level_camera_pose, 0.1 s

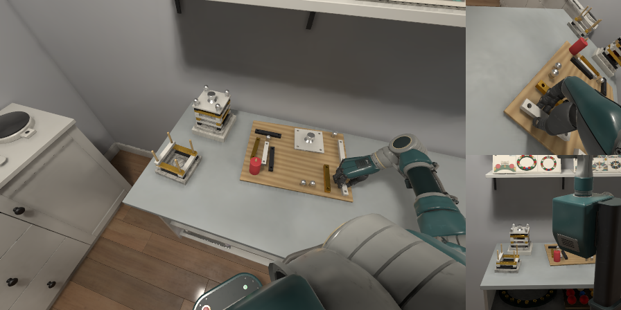R 411 647 338, 1 100 -2, -100 1 5, 13, tips 15 30 126, 21 59 127, 4 58 126, -9 41 66, -22 39 59. Base. Head -26 54. Camera 674, 0 81 59, 100 0 0
R603662335501600498400501505013t500500500i500500500m500500500r500500500l500500500 B500500500 E500500

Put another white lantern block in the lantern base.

R603662334501600498400501505000t501516495i499495498m500494497
